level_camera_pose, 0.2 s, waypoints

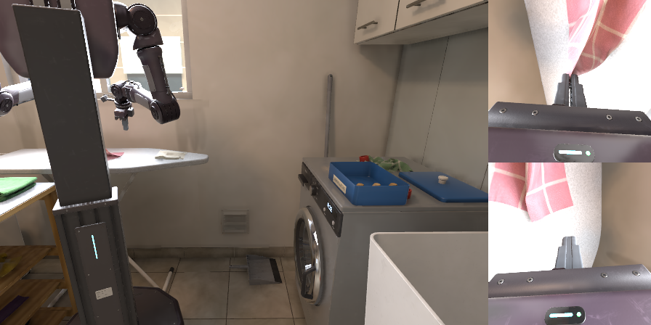R -605 226 1318, -17 91 37, 0 -37 93, 0. L -848 226 1313, -15 93 35, -9 34 -94, 2. Base. Camera 407, 0 30 95, 100 0 0
R349557579483591537500463593000 L288557578485593535491534406002 B500500500

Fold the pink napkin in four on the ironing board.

R346561578481594528500471596014 L288557578485593535491534406004
